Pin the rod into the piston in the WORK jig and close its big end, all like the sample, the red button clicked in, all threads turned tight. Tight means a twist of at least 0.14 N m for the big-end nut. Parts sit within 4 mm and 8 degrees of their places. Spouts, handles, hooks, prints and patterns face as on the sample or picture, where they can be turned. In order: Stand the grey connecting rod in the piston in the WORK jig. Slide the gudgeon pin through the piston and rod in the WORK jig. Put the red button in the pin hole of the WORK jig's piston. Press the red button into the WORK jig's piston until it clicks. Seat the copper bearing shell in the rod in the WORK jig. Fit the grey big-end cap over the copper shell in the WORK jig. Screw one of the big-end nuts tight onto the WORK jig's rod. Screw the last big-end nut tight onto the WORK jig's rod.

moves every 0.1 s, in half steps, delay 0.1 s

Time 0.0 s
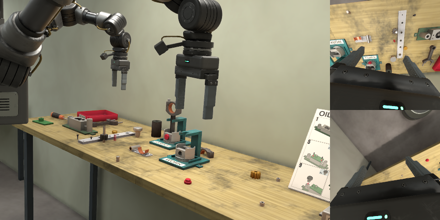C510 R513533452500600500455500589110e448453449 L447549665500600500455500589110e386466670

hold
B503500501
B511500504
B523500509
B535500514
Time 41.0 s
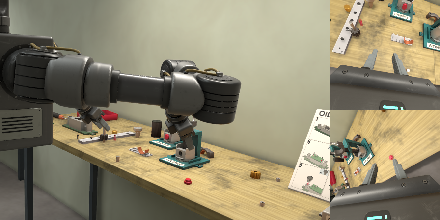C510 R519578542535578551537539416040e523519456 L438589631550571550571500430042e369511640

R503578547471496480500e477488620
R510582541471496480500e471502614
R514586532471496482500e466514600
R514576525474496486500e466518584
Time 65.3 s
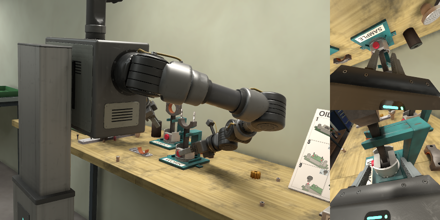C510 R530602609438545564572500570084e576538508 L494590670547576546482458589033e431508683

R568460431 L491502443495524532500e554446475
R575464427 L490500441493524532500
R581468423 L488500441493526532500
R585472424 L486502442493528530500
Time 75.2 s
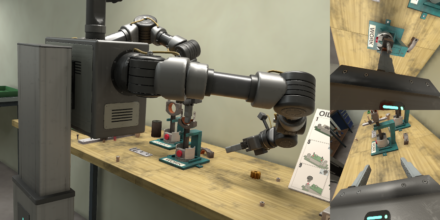C510 R567587575438545564572500570084e580522478 L525574615501600501572499569000e476482644

L499542502
L499542502
hold
hold
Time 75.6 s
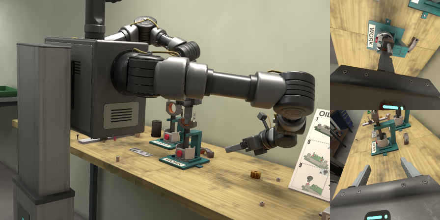C510 R567588575438545564572500570084e580522478 L525576615501600501572499569000e477483645

hold
L499514502
L499496502
L500460502
L504424501498500500500
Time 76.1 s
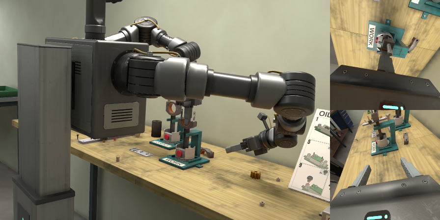C510 R567588575438545564572500570084e580522478 L525576615500600501572500569000e476481644

L514406507495502497500
L527412518493504496540e479450489
L552438537490506494540
L574472550488508493540
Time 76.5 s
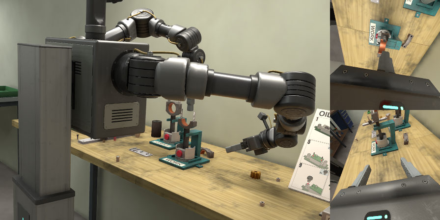C510 R567587575438545564572500570084e580522478 L529558618502600497573500568002e472472642

L585504556486510491536
L585528556487510489500
L573554549487510489500
L558572544489510490500
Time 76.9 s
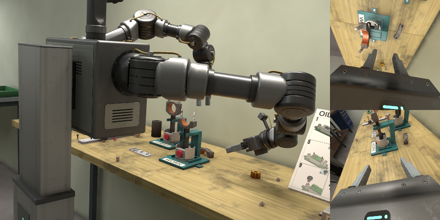C510 R567588575438545564572500570084e580522478 L546559629508599487578502563045e478481641

L538590538489508490500
L521600536489508490500
L502608534489506490500
L491606533489506490500
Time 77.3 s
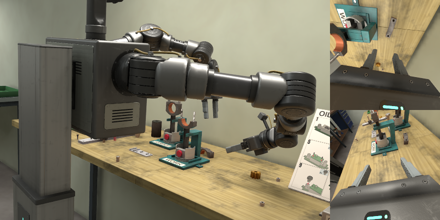C510 R567588575438545564572500570084e580522478 L553577637513597479582502557045e481497646

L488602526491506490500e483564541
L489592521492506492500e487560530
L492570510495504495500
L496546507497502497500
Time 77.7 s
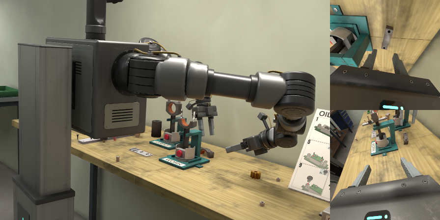C510 R567588575438545564572500570084e580522478 L550598642517594472584501554045e478509652

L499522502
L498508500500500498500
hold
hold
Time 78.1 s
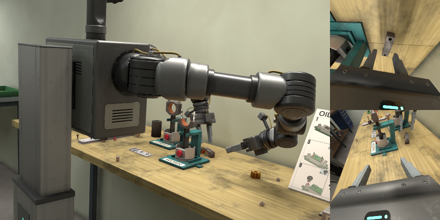C510 R567588575438545564572500570084e580522478 L550602642518594471585500553045e478512653

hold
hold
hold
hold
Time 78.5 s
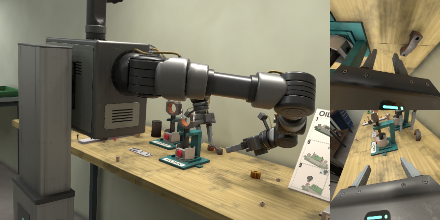C510 R567588575438545564572500570084e580522478 L550602642518594471585500553045e478512653

L500498502501504498540
L503498503505510497540
L505496505511518493540
L508494506514524490540
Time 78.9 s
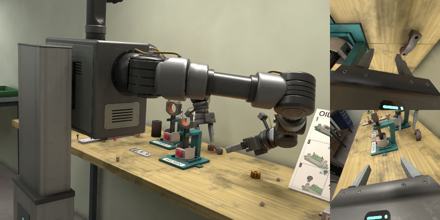C510 R567588575438545564572500570084e580522478 L551601643519594473588496547075e478511652

L506492509516530488530
L506492509518532488500
L506492509518532490500e500488500
L509490510518532490500e501492498
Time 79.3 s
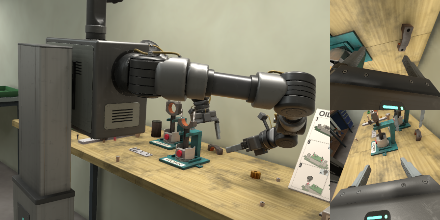C510 R567588575438545564572500570084e580522478 L552600645521596480595484526105e478507652

L509490510518534490500e501496498
L509492510520534491500e503494495
L509494510520532491500e503494495
L509494510519532493500e503494495
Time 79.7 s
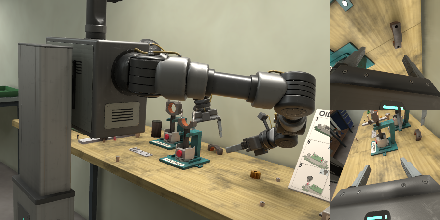C510 R567588575438545564572500570084e580522478 L554598647524596488597476500105e479506651

L509496512519534493500
L511498512519532493500
L511500512521532493500e506502492
L511500512521532495500e505508495
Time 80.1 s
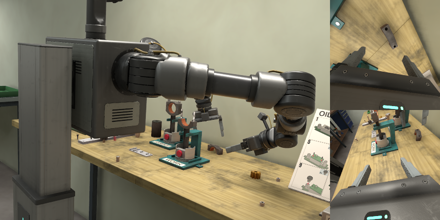C510 R567588575438545564572500570084e580522478 L556598649526596496593474474105e480505649

L509504512522534497500e505510495
L511504510520534497500
L511508510520532497500
L511506510522532497500e506506492
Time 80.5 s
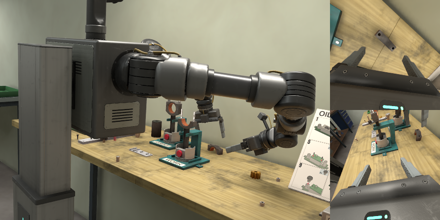C510 R567588575438545564572500570084e580522478 L558599652528596503583477449105e481506648

L510508506522532499500e506510492
L508510506520532499500e507518494
L510510506521532501500
L505512505523532501500
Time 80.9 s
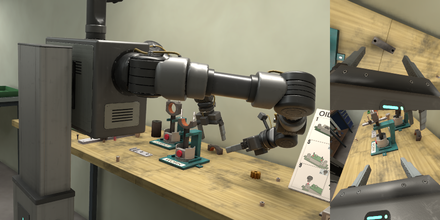C510 R567588575438545564572500570084e580522478 L560601653530595511569487429105e483509646

L505512503521530501500
L504512501519526502500e505514495
L504508501515520501500
L500506502510514500500
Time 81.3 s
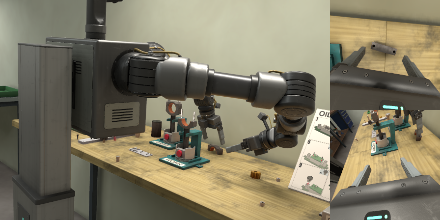C510 R567588575438545564572500570084e580522478 L561603653532593518554498416105e484511644

L500502502
hold
L500500500500500500500
hold
hold
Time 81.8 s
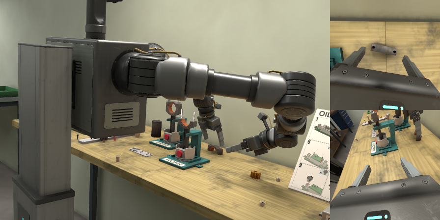C510 R567588575438545564572500570084e580522478 L561603653532593519551500414105e484510644

L503506503
L505512505
L508524508
L511534510e506542492
L510538508
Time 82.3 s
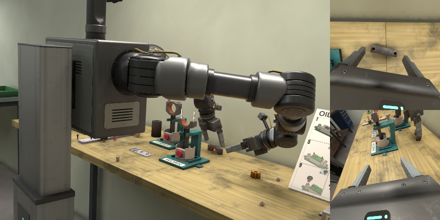C510 R567588575438545564572500570084e580522478 L563607655532593519551500414105e485515643

L507536504
L505524503
L502514501
L500506500500500500500
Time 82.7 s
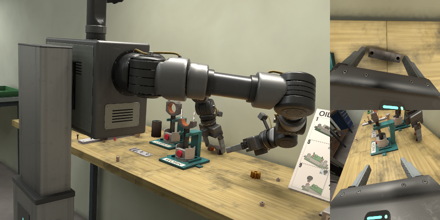C510 R567588575438545564572500570084e580522478 L564613656532593519551500414105e486521641

hold
L500500500
L500498500500500500460
L500498500500500500460
L500500500500500500460
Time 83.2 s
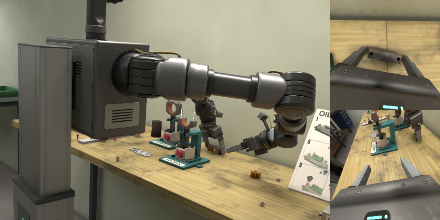C510 R567588575438545564572500570084e580522478 L564614656532593519551500414105e486521641

L500500500500500500460
L500500500500500500460
L500500500500500500490
L500500500500500500490
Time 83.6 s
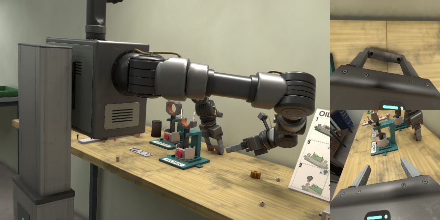C510 R567588575438545564572500570084e580522478 L564614656532593519551500414083e486521641

L498500500500500500490
hold
hold
L500500500
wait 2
L500492500
L500480500
L495458497500498500500
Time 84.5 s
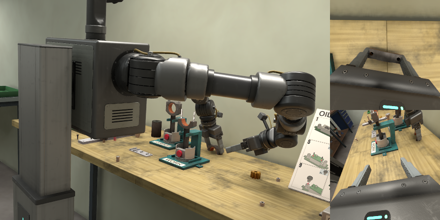C510 R567588575438545564572500570084e580522478 L564613656532593519551500414083e486520641

L488438493
L476418487500494500500
L467408481500492500500
L456404478500492500500
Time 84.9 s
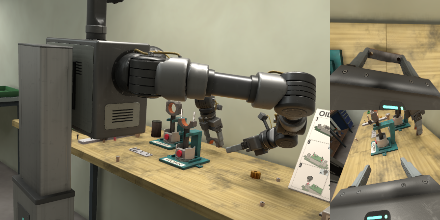C510 R567588575438545564572500570084e580522478 L561600654532593520554500416083e482508646

L449404475500492500500
L445404474500490502500
L443408474499490502500
L442410473498492500500
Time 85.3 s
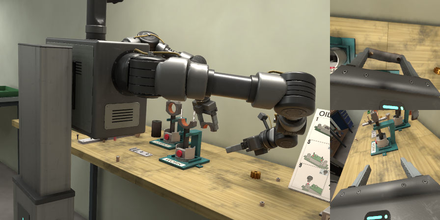C510 R567588575438545564572500570084e580522478 L551581649530593522559500419083e475492651

L440410471500492500500e461426509
L438416465500492502500e465428500
L437420457500492502500e468430493
L438430445500494502500e469422481
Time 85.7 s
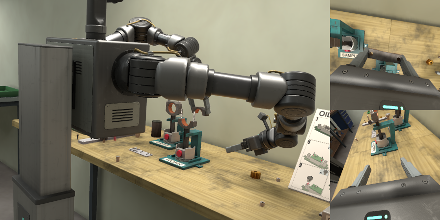C510 R567588575438545564572500570084e580522478 L539563642529593524563500423083e467478652

L437438435500494500500e475424471
L441452424498494500500e480428459
L443466415499494502500e490434447
L448484410500494502500e505452443
